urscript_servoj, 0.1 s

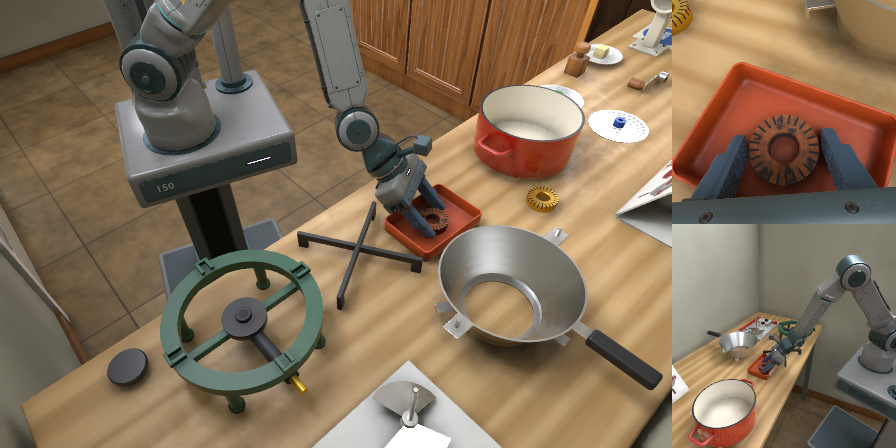R joints -61 39 -23 123 151 26 35, 479 375 21, 48 47 -74, 70 -71 0, 62. Torso joints 509. Camera 970 4 657, -64 24 -73, 39 92 -4
servoj([-1.0586, 0.6804, -0.4070, 2.1488, 2.6330, 0.4474, 0.6029])
rq_move(111)
set_torso([0.509])

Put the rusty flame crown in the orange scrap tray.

servoj([-1.0613, 0.6852, -0.4078, 2.1453, 2.6351, 0.4422, 0.6014])
rq_move(94)
